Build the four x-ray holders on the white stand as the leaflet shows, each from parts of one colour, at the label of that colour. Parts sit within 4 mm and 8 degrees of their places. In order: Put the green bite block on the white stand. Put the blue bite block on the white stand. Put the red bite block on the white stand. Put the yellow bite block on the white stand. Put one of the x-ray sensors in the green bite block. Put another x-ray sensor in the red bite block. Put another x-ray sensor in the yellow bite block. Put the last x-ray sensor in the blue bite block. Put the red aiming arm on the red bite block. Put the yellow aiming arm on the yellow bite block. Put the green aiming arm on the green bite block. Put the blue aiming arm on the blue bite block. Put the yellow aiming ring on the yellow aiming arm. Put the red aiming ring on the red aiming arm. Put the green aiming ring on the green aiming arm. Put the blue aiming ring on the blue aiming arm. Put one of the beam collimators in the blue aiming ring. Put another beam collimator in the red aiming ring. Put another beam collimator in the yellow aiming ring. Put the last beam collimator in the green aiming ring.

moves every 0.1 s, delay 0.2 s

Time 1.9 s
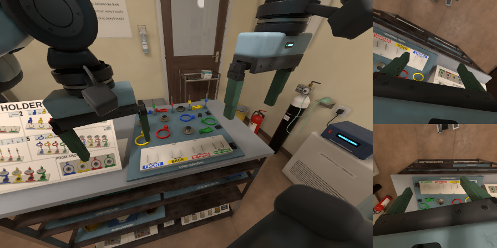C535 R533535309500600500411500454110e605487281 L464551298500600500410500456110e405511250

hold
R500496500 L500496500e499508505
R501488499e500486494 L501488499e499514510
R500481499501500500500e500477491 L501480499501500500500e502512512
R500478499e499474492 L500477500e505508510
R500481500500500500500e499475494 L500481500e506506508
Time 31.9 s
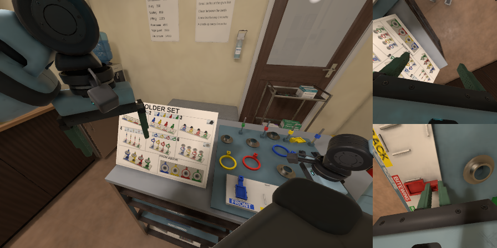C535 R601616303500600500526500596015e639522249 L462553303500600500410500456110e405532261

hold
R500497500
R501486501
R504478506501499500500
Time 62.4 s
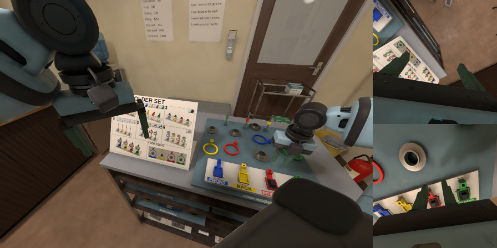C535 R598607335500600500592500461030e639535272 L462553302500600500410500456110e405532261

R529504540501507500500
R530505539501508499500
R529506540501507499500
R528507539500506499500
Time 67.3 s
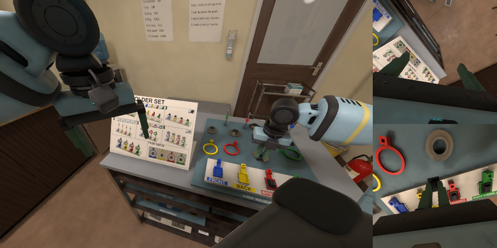C535 R572607331501600500594499467013e634546287 L461553303500600500410500456110e405532261

R472511478500496500500
R482513486
R491513492499499500500
R497508497
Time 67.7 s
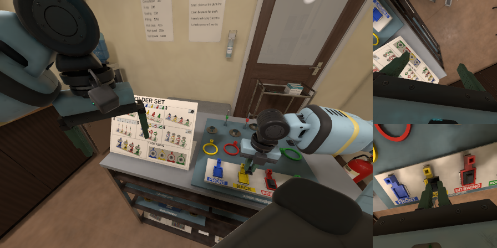C535 R558611320501600501596499473013e630552294 L461553303500600500410500456110e405532261

hold
hold
R500502500
R500504500
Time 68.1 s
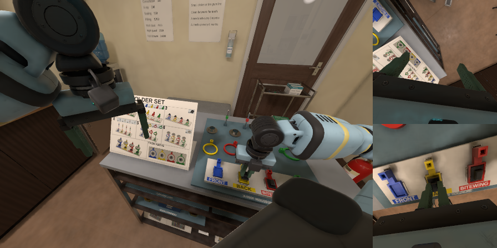C535 R557613319501600500596499474013e629553294 L461553303500600500410500456110e405532261

R499506500
R499507500
R500506500
R500504500
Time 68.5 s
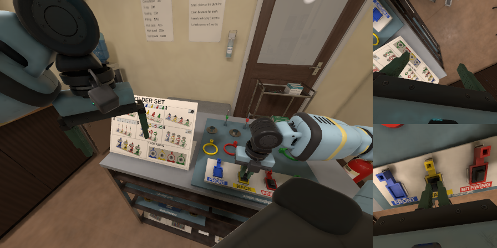C535 R557616319501600500596499474013e629554295 L461553303500600500410500456110e405532261

hold
R500501500
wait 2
R500501500500500500511
hold
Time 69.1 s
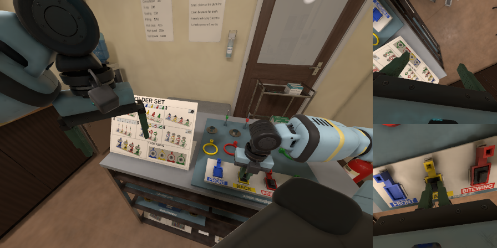C535 R557617319501600500596499474013e629554295 L461553303500600500410500456110e405532261

hold
hold
R501493500
R501482500500501500500
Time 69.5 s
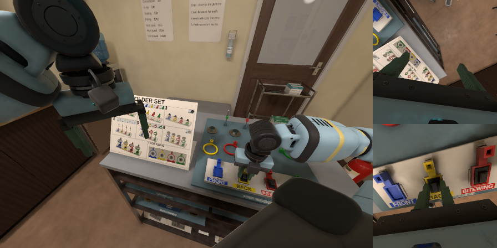C535 R557617319501600500596499474024e629554295 L461553303500600500410500456110e405532261

R511478507500510500500
R527483517500524500500
R538490523500534500506
R540494525500539500500
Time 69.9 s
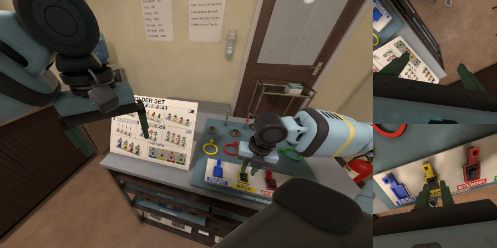C535 R563610323501600500590499457024e632549290 L461553303501600500410501456110e405532261

R538497524500540500500
R536498523500541500500e506492486
R534499522500541500500
R533500521500541500500
